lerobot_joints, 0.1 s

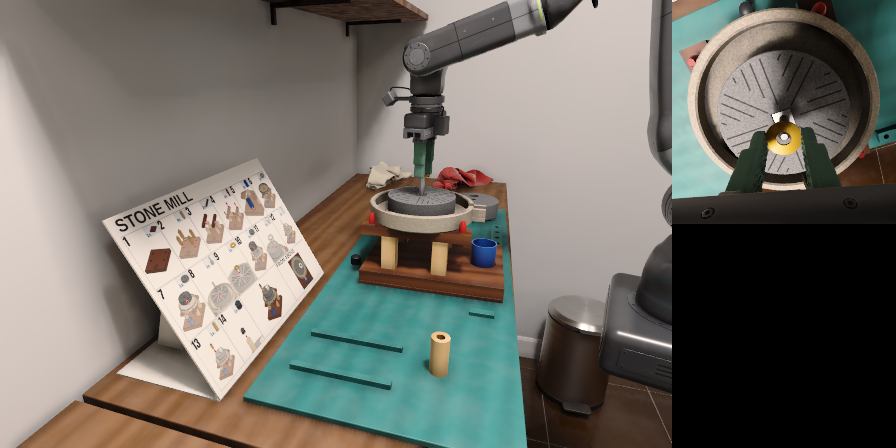R joints -10 28 81 0 71 11, 543 18 1042, 0 0 -100, -2 -100 0, 29. Torso joints 446. Camera 206 862 1258, 52 -78 -35, -84 -55 -2
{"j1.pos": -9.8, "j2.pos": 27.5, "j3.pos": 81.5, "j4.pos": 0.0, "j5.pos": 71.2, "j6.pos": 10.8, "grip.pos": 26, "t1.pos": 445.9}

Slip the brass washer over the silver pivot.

{"j1.pos": -9.8, "j2.pos": 28.2, "j3.pos": 82.1, "j4.pos": 0.0, "j5.pos": 70.1, "j6.pos": 10.9, "grip.pos": 0, "t1.pos": 445.9}
